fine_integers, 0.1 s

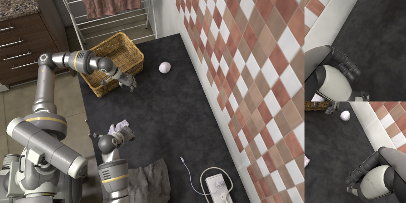R 600 109 225, 0 0 -100, 68 74 0, 0, tips 12 36 104, 19 43 106, 3 41 105, -11 42 103, -23 43 92. L 621 404 134, 0 0 -100, -93 38 0, 28, tips 13 -19 105, 18 -60 105, 3 -60 105, -10 -60 102, -23 -62 92. Camera 708 -334 1529, 2 42 -91, 99 -10 -2
59953,10873,22453,-11425,-29265,-27,0,1186,3591,10395,1887,4306,10581,277,4112,10540,-1053,4179,10257,-2337,4340,9192,62072,40438,13368,-17512,26060,-42,2772,1294,-1937,10488,1762,-5960,10535,345,-5978,10507,-1042,-6036,10218,-2315,-6171,9171

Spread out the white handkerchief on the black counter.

59952,10886,22428,-11420,-29264,-26,0,1187,3991,10195,1787,4106,10481,370,4140,10511,-1052,4186,10257,-2330,4347,9192,62069,40450,13349,-17517,26060,-40,2807,1306,-1905,10493,1760,-5978,10539,347,-5987,10512,-1046,-6079,10221,-2321,-6152,9171
